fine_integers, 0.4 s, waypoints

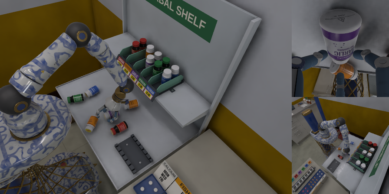R 389 -7 781, -48 20 -86, -55 -83 11, 59, tips 0 -38 147, 32 19 147, -32 18 147. Base. Camera 142 -658 1728, 42 50 -76, 81 -59 5
38853,-722,78127,-28401,9037,8290,5874,0,-3767,14712,3249,1883,14694,-3201,1832,14685,0,0,0

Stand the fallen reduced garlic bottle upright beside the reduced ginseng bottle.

38874,-666,77636,-28416,9031,8348,5562,0,-3367,14712,3049,1783,14694,-3181,1820,14683,-22,6,-3
